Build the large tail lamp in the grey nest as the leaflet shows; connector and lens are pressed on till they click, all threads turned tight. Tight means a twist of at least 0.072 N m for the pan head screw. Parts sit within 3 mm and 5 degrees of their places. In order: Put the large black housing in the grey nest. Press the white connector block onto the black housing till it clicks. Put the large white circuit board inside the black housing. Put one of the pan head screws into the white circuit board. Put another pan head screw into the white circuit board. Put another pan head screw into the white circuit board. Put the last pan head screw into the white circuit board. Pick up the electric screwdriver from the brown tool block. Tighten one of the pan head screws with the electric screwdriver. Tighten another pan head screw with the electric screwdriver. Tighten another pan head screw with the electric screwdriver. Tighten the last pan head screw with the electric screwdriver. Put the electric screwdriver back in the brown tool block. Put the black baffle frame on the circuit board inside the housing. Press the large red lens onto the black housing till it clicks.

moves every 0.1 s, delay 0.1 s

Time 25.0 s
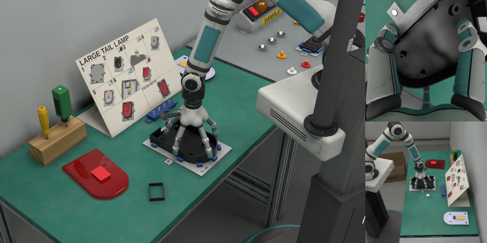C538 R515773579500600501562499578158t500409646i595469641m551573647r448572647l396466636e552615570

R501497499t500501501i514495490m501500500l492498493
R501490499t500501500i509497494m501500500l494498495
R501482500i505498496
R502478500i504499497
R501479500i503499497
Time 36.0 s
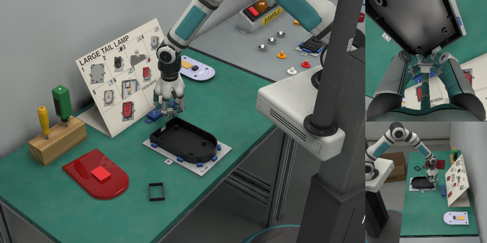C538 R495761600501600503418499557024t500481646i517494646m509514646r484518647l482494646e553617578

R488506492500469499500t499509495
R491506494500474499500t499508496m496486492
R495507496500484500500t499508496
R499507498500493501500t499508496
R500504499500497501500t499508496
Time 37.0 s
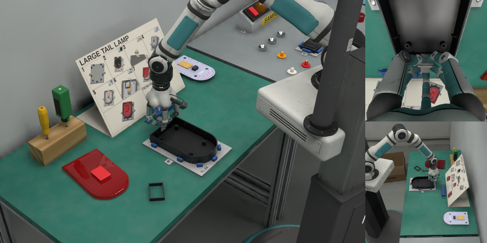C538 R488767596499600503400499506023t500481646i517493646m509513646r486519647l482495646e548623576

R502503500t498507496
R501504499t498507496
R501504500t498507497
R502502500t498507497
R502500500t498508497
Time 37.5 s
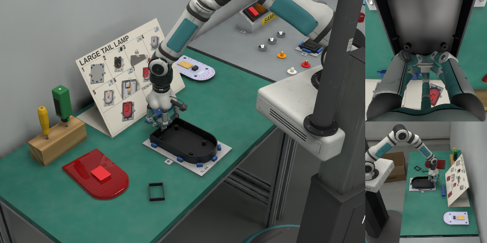C538 R488769596500600504400499506023t500481646i517493646m509513645r486519647l482495646e547624577

Rt498508496
Rt498508496
R501499500t498510495i488515491m494485491r512479487l517507490
R501504500t498515491i481517485m490479485r516473481l524509484
R501509500t498516490i480517484m489478484r517473480l525509483
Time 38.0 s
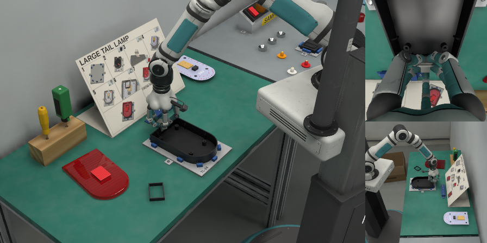C538 R489769596500600504400499506023t500481646i517493646m509513645r486519647l482495646e547624577

R501509500t498515491r517472480
R501508499t498515491i482518485r516473480
R501507500t498514492i483519486
R501506500t498514492i484520486r515472480l525508484
R501510500t498514492i484521486
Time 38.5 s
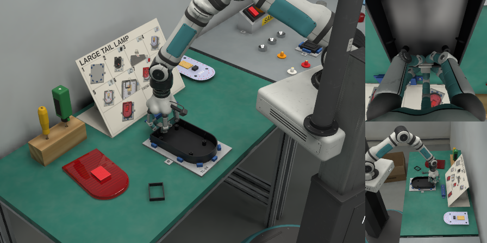C538 R489774596499600504400499506022t500483645i514492645m509513645r487519646l483495646e545627577

R501512500t498514492i485521486l524507484
R501515500t500515491i478510485m486481485r517476484l525507484
R501517500
hold
hold
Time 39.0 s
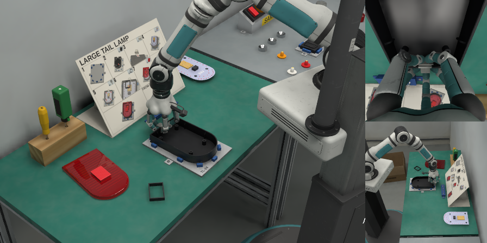C538 R488774596499600505400499506022t500483644i513490644m508513644r486519646l482495645e544629577

R502513500499499499500
R502509500
R502505500
R502501500
R502498501
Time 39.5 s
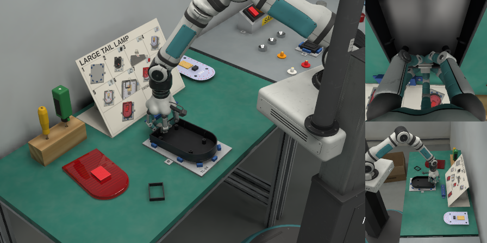C538 R488774596500600504400500506022t500482644i512490644m508513645r486519647l482495646e545628577

R502495501
R502495500
hold
R501497500
hold
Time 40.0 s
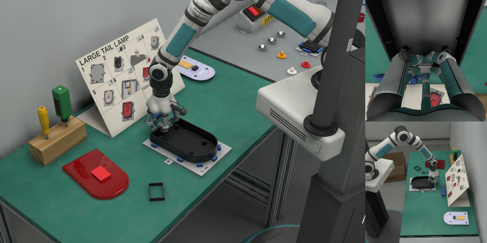C538 R488773596500600504400500506022t500482645i512490645m509512645r486519647l482495646e545627577

hold
R501500500
R501502500t500512493i484509489m490486489r513482488l520506488
Rt500504498i494503497m496495497r505493497l507502497
Rt500499500i501500500m500501500r500500501l499500500
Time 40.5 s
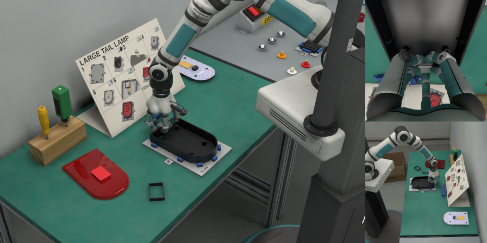C538 R488774596500600504400500506022t500482645i513490645m509513645r486519647l482494646e545627577

Rr500501500
Rt500499500m501500500r500501500
Ri501500499m501500499l500500499
Rt500498499i503500499m502502499r499502499l498499499
Rt500492500i510499500m506508500r496505499l492497500
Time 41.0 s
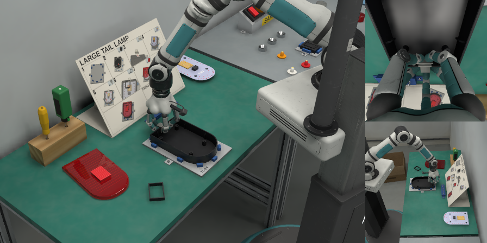C538 R488774596500600504400500505027t500479645i515489645m510515645r485521647l480494646e545628577

Rt500488501i515500501m510512501r495507499l489496500
Ri512501502m508510502r496505500
Rt500496501m504505501r499501500l496498500
Ri503501501
hold
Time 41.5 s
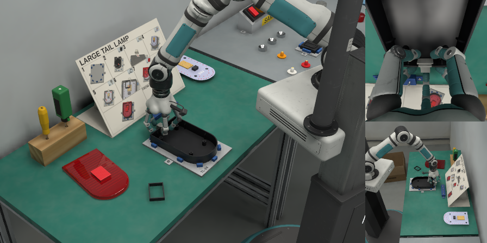C538 R488774596500600504400500505047t500469646i529490646m518525646r482525646l470490646e545628577

Rt500501500i501501500
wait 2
R502488500
R502478501t500501500i499500500r501499500
R505475504501501503500t500504500i496501500m498497500r503496500l503501500
R511478510502503507500t500504500
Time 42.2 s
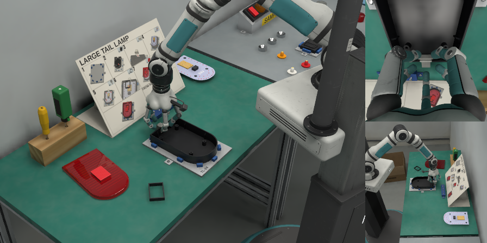C538 R489768597499600504400499506046t500470646i529491646m518525646r482525646l470490646e547624577

R520482522505506514500t500504500i496501500m498497500r503496500l503501500
R527487530507507518500t500503500i497501500m498497500l503501500
R524491524506506515500t500500501i500501500m500499500r500499500l501501500
R515494515504504509500t500505498i493502497m496494498r504494497l506502498
R510496511503502505500t500501500i499500500m500500501r500499500l500500501
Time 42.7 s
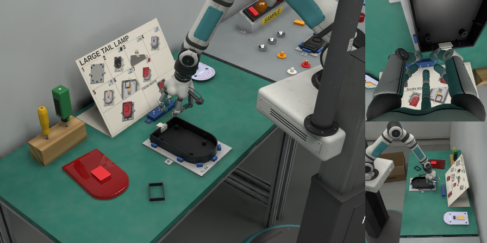C538 R498761608476596514404474514036t500474647i525492646m516521646r485521646l474492646e558612580

R508497509502502504500i499500500m499500500r501499500l501500500
R506497507501502503500t500506498i493502497m495494497r505494497l507502497
R504498504501501502500t500499500i501500501m500500501r499501501l501500500
Rm501501501l500500501
hold
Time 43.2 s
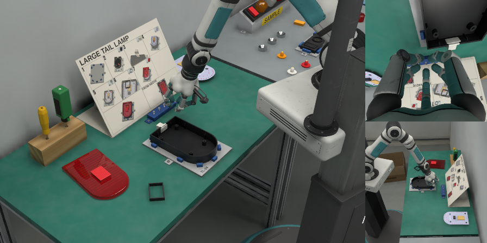C538 R501760612471594517406469516029t500477646i521493646m513519646r487518646l478493645e561610582

Rt500498501
hold
Rr500501500
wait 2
R504498509500502499500
R506498517501503497500
R509497523502505496500
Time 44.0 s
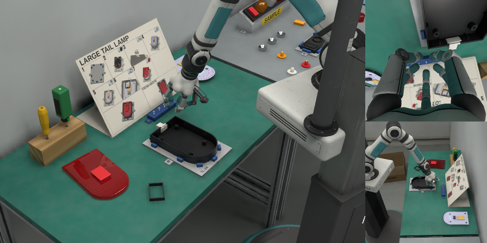C538 R501760614472594518406469517034t500475647i523493647m515520647r486520647l477492646e561610583

R512496530502507495500
R516495537502508493500
R520495542501509492500
R523494546500511491500
R526493548499512491500
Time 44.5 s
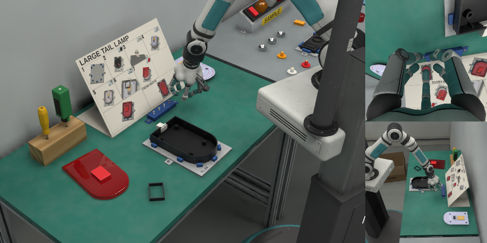C538 R509758631486596523406479528034t500475647i523493647m515520647r486520647l477492646e564611589

R528492549497513490500
R529493551494514490500
R527494554491514492500
R523496556489513495500
R517499556489511498500
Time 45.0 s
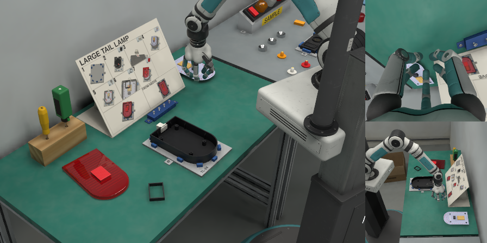C538 R524755659507599514414499552034t500475647i523493647m515520647r486520647l477492646e568617604

R508503553491509501500
R500508548493506503500
R495512543496504504500
R492514539499503504500
R490516534501501504500
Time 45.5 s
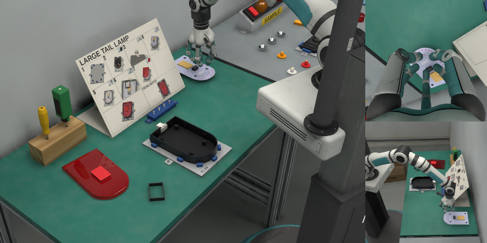C538 R526759688506600496423507564034t500475647i523493647m515520647r486520647l477492646e571641623

R489517528502500504500
R489516522503500504500
R492511516504501503500
R497505507
R500500501501500501500
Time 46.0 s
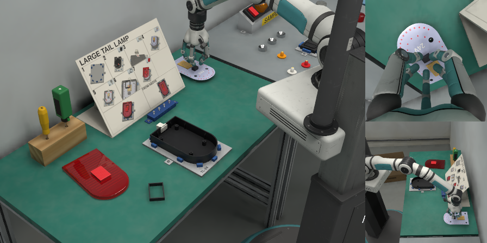C538 R521767701501600499424501565034t500475647i523493647m515520647r486520647l477492646e570655627

hold
R501499500
hold
hold
R501508499
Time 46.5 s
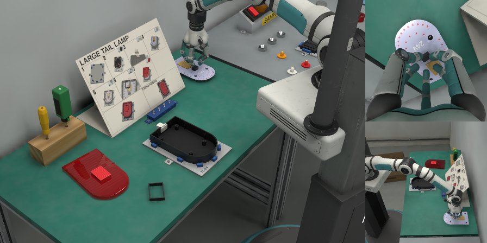C538 R520768701500600499424500565034t500475647i523493647m515520647r486520647l477492646e570655627

R501516500
R502518500
R502513500
R502507499
hold
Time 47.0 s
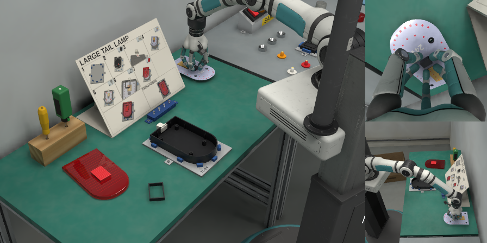C538 R520775701500600499424501565034t500475647i523493647m515520647r486520647l477492646e570661628

hold
Rt500502500i498500500m499499500r501499500l501501500
Rt500505500i495501500m497496500r502496500l504502500
hold
Rt500505500i495502500m497496500r503496500l505501500
Rt500505500i495502500m497496500r503496500l505501500
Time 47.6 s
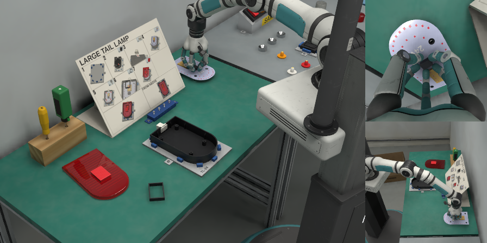C538 R520775701500600499424500565027t500479647i520493647m513517647r487517646l479494647e570661628

Rt500505500i500500499m497496500r503496500l501500500
Rt500505500i500500499m500500499r500500499l500500499
Rt500505500m500500499r500501499l500500499
Rt500505497i489504496m495492496r505493496l510503496
Rt500514491i476508487m486480487r514480487l524507487
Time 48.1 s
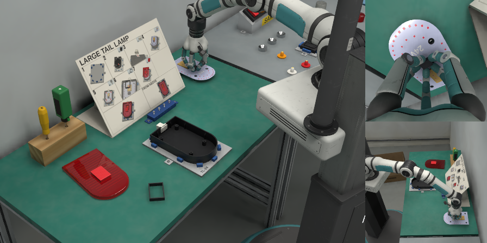C538 R520775701500600499424500565021t500485647i520494647m511516647r489517646l480494647e570661628

Rt500522484i466511476m479471475r520471476l534510476
Rt500524482i465511472m480471473r519471474l535511472
Ri465511473m484472476r516473477l535511473
Rm486472477r515473477
hold
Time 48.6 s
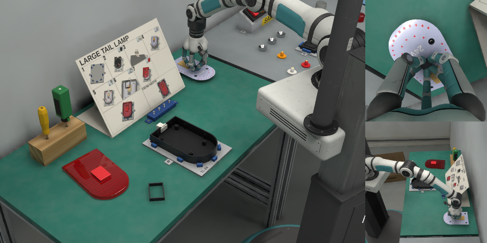C538 R520775701500600499424500565013t500486646i517495646m506513645r493513645l482495646e570662628

Rr514472477
hold
R501497500i465510473m487471476r513472477
R501489500
R501478499
R501466499m488471477r512472478
R501457499
